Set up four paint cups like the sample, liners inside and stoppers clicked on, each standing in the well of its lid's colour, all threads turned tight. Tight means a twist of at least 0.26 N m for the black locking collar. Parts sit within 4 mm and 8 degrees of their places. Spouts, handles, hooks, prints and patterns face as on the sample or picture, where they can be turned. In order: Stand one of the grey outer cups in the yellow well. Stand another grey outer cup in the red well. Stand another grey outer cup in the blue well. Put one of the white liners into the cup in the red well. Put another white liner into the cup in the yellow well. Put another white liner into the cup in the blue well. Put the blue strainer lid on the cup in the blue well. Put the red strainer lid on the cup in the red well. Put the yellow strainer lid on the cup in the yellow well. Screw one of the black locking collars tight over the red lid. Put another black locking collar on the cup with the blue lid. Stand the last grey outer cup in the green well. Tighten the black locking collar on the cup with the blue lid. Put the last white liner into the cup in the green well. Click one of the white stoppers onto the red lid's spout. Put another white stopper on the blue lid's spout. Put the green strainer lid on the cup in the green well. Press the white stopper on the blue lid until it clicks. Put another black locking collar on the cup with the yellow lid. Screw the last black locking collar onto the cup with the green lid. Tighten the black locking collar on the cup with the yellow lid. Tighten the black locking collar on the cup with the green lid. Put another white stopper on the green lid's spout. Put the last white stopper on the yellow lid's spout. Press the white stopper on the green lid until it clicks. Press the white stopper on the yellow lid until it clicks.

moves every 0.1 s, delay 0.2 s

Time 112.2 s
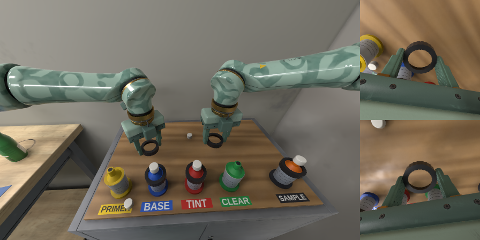C538 R532579317499600500599500515058e599510287 L471583313500600501579499562059e402519286

R514489460499493499500 L473481466499484501500
R511502468499494500500 L474488467499484501500
R507515479499495500500 L479498473499486500500
R504523488499496500500 L485509481499488500500
R502521494 L490518488499491501500
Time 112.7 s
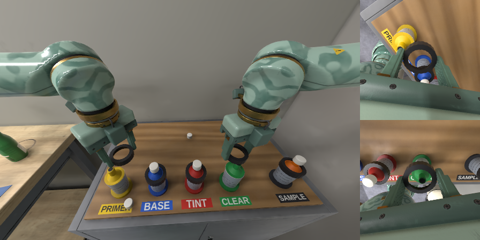C538 R539573297499600500596500528058e609509278 L457572296500600501557499582059e387517274

R501513498500499500500 L495522493499494500500
R500506499 L498518497500496500500
L499511499
hold
hold
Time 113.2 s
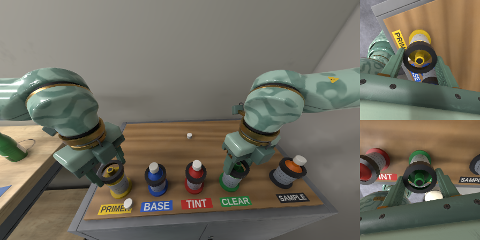C538 R540581294500600499595500531058e609512280 L453581291500600500546500589059e384522273

L500500499
R500499500
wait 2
L501502499
L501505499
L500505499
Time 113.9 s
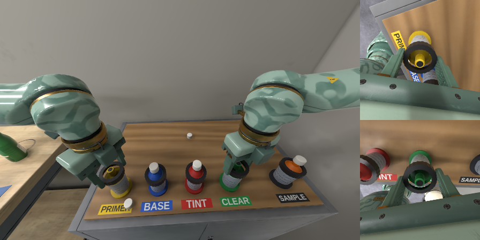C538 R540581295500600499595500531058e609512280 L453582291500600500546500589059e384522273

L500503500
L500502500
hold
hold
hold
